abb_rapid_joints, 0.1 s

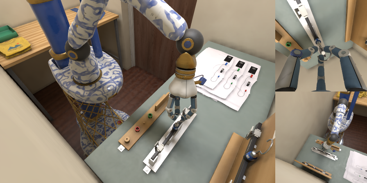R joints -35 29 -22 91 -11 52 67, 587 95 152, 26 -26 -93, 67 -65 37, 20, tips 0 -18 146, 15 8 146, -16 9 146. Torso joints 516. Base. Camera 710 -205 613, -50 44 -75, 68 74 -2
MoveAbsJ [-35.2,28.9,-21.9,91.1,-11.0,52.0,67.0], vmax, fine, tool0;
g_MoveTo 20.0;
Set_thumb [0.0,-18.5,146.5];
Set_index [15.4,7.9,146.2];
Set_middle [-16.0,8.8,146.3];
Set_torso [515.5];
Set_base [0.0,0.0,0.0];

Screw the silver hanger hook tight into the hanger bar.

MoveAbsJ [-39.4,39.2,-28.7,77.3,-7.9,67.2,92.8], vmax, fine, tool0;
g_MoveTo 20.3;
Set_thumb [0.0,-18.6,146.5];
Set_index [15.5,11.0,146.2];
Set_middle [-15.9,7.4,145.7];
Set_base [-0.2,0.0,0.0];
